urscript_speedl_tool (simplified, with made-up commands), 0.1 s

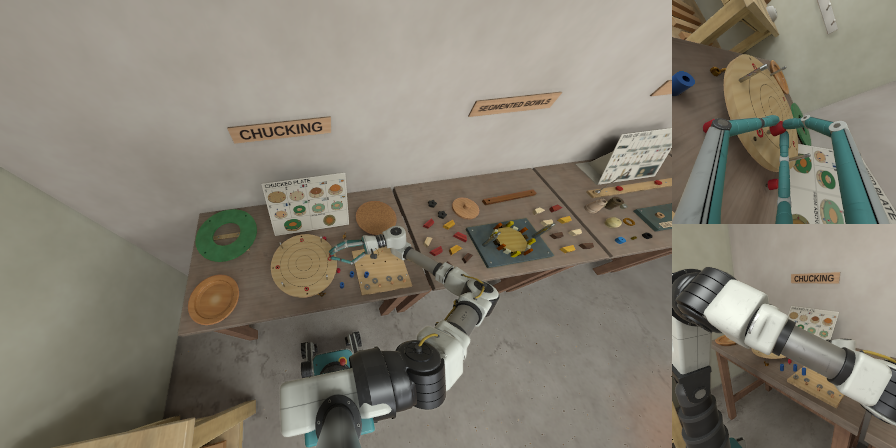R -22 907 408, -96 18 -19, -26 -55 79, 11, tips 0 -15 199, 3 2 194, -14 9 199. Base. Head -10 58. Camera 1005, 0 85 53, 100 0 0

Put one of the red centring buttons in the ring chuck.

speedl(in_tool([0.005, 0.007, 0.002, 0.00, 0.00, 0.00]), a=5)
rq_move(255)
set_thumb([0.000, -0.040, 0.020])
set_index([0.058, 0.028, 0.038])
set_middle([-0.050, 0.029, 0.030])
set_base([0.000, 0.000, 0.00])
set_head([0.00, 0.00])
